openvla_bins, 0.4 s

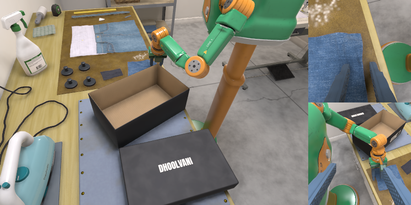R 127 -508 746, -10 100 0, -98 -9 15, 80. L 9 -184 951, -6 34 94, 100 -5 9, 33. Camera 583, 3 -68 -73

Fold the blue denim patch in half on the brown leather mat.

129 128 128 128 128 128 255 128 136 136 128 128 128 107
